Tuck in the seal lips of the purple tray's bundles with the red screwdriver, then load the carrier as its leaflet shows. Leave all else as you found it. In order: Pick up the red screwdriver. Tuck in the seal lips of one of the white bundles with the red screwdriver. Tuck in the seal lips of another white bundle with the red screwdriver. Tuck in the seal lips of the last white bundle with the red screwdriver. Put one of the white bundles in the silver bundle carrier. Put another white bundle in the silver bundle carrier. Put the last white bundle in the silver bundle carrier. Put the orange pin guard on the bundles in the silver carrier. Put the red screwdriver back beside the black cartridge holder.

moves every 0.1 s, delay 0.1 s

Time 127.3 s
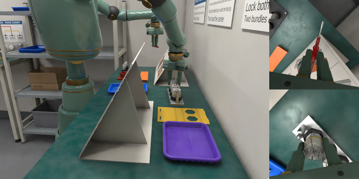C520 R548579486500600500582500443036e517480438 L537548617500600500593500538012e464491615

R499506500
R499503500
R500501500500500500510
hold
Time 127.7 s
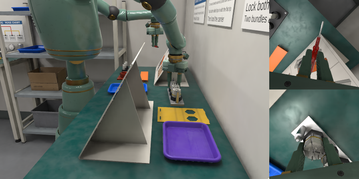C520 R548581486500600500582500443036e517481439 L537548617500600500593500538012e464491615

hold
hold
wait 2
R499493499 L499501500500496500500
R499485499 L498502501500491500500
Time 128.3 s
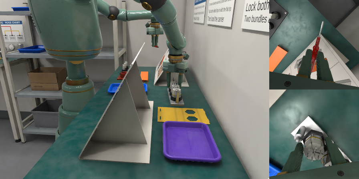C520 R548581486500600500582500443046e517481439 L537548617500600500593500538012e464491615

R499473500 L497504501500484500500
R497463501500502500500e502477487 L496506502500476500500
R488460502500509500500 L495509503500468500500
R478465504500516501524 L494510504500463500500
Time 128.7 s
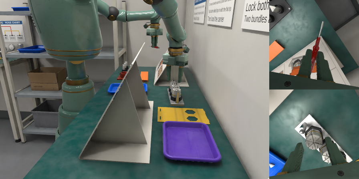C520 R548571486501600500582499442046e517475435 L536549617500600500582500558012e463492615

R468473509500521501500 L493511504501460500500
R463482516500522501500 L493512504501459500500
R469491528 L493511504500459500500
R478497541500500501500 L494511504500460499500
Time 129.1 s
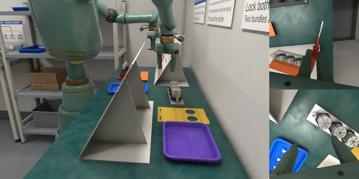C520 R536559490501600500563500423070e515471430 L533554619500600500537500593012e461495615

R484500553500489500500 L495510504500465500500
R487501559500484500500 L496508503500472500500
R488502561500482500500 L496505502500480500500
R488503561500481500500 L497503501500487500500
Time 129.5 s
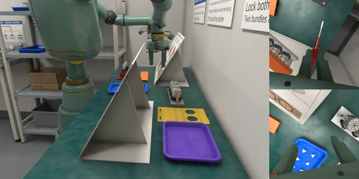C520 R529559511500600500571500429070e522475445 L531559621500600500487500599012e459498614

R488503561500481500500
R488502562501481500500
R489502561501482500500
R489502561501482500500
